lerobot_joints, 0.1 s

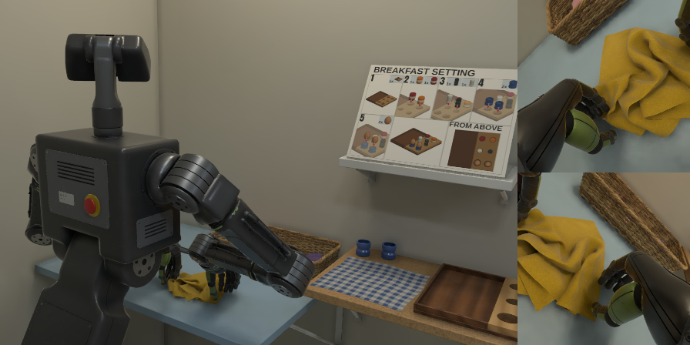R joints 39 29 -86 115 -2 -77 80, 382 -27 22, 11 3 -99, 98 18 11, 30, tips 15 25 124, 21 69 125, 4 70 125, -12 70 121, -28 72 109. L joints 14 39 -52 123 8 -84 64, 357 152 23, -11 -1 -99, -99 -8 11, 30, tips 15 -24 124, 21 -69 125, 4 -69 125, -13 -70 121, -28 -71 109. Torso joints 474. Base. Camera -708 -872 707, 81 53 -23, 55 -83 2
{"right_j1.pos": 38.6, "right_j2.pos": 29.3, "right_j3.pos": -86.4, "right_j4.pos": 114.6, "right_j5.pos": -2.1, "right_j6.pos": -77.5, "right_j7.pos": 79.6, "right_grip.pos": 31, "right_thumb_x.pos": 15.0, "right_thumb_y.pos": 24.6, "right_thumb_z.pos": 123.9, "right_index_x.pos": 20.9, "right_index_y.pos": 69.1, "right_index_z.pos": 125.4, "right_middle_x.pos": 4.1, "right_middle_y.pos": 69.6, "right_middle_z.pos": 125.0, "right_ring_x.pos": -12.4, "right_ring_y.pos": 69.7, "right_ring_z.pos": 121.3, "right_little_x.pos": -27.9, "right_little_y.pos": 72.2, "right_little_z.pos": 108.9, "left_j1.pos": 14.4, "left_j2.pos": 39.1, "left_j3.pos": -52.1, "left_j4.pos": 123.0, "left_j5.pos": 7.7, "left_j6.pos": -84.0, "left_j7.pos": 64.0, "left_grip.pos": 31, "left_thumb_x.pos": 15.1, "left_thumb_y.pos": -24.4, "left_thumb_z.pos": 124.2, "left_index_x.pos": 20.9, "left_index_y.pos": -69.3, "left_index_z.pos": 125.3, "left_middle_x.pos": 4.1, "left_middle_y.pos": -69.4, "left_middle_z.pos": 125.4, "left_ring_x.pos": -12.6, "left_ring_y.pos": -70.0, "left_ring_z.pos": 121.4, "left_little_x.pos": -27.9, "left_little_y.pos": -71.4, "left_little_z.pos": 109.2, "t1.pos": 473.7, "forward.pos": 0.0, "left.pos": 0.0, "turn_left.pos": 0.0}

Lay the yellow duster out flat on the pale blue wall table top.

{"right_j1.pos": 38.4, "right_j2.pos": 29.2, "right_j3.pos": -86.5, "right_j4.pos": 114.1, "right_j5.pos": -2.4, "right_j6.pos": -77.1, "right_j7.pos": 79.7, "right_grip.pos": 31, "right_thumb_x.pos": 15.1, "right_thumb_y.pos": 24.4, "right_thumb_z.pos": 123.9, "right_index_x.pos": 21.2, "right_index_y.pos": 69.5, "right_index_z.pos": 125.0, "right_middle_x.pos": 4.1, "right_middle_y.pos": 69.6, "right_middle_z.pos": 125.0, "right_ring_x.pos": -12.4, "right_ring_y.pos": 69.7, "right_ring_z.pos": 121.3, "right_little_x.pos": -27.8, "right_little_y.pos": 72.1, "right_little_z.pos": 108.9, "left_j1.pos": 14.3, "left_j2.pos": 38.9, "left_j3.pos": -52.2, "left_j4.pos": 122.4, "left_j5.pos": 7.4, "left_j6.pos": -83.4, "left_j7.pos": 64.0, "left_grip.pos": 31, "left_thumb_x.pos": 15.2, "left_thumb_y.pos": -24.2, "left_thumb_z.pos": 124.1, "left_index_x.pos": 20.9, "left_index_y.pos": -69.1, "left_index_z.pos": 125.3, "left_middle_x.pos": 4.1, "left_middle_y.pos": -69.5, "left_middle_z.pos": 125.4, "left_ring_x.pos": -12.6, "left_ring_y.pos": -69.8, "left_ring_z.pos": 121.4, "left_little_x.pos": -27.9, "left_little_y.pos": -70.9, "left_little_z.pos": 109.2, "t1.pos": 473.7, "forward.pos": 0.0, "left.pos": 0.0, "turn_left.pos": 0.0}
